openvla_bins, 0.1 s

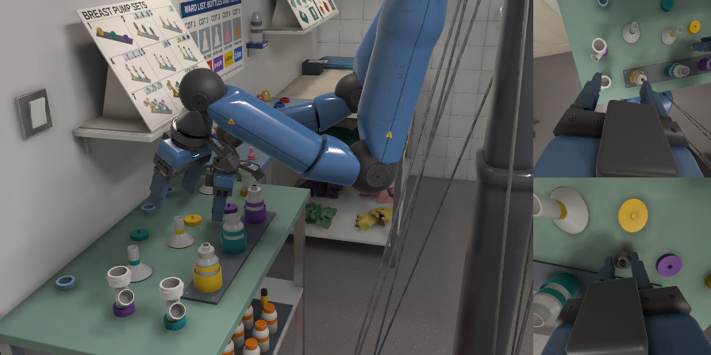R -130 94 1405, -18 91 36, -9 -38 92, 32. L -174 27 992, -32 74 59, 61 -32 73, 70. Base. Camera 1485, -2 -92 -39

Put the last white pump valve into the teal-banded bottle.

128 128 128 128 128 128 32 128 128 128 128 128 128 191 128 128 128
